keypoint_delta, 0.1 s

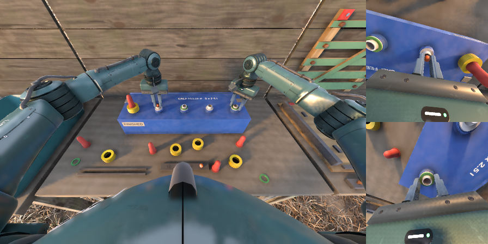R 267 400 473, -1 100 0, -71 -1 70, 36. L -124 386 470, -1 100 1, -100 -1 -1, 15. Base. Head 0 48. Camera 555, 0 74 67, 100 0 0

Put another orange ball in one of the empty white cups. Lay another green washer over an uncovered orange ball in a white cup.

R500500500493500507507500494 L500500500505500500496500500 E500499
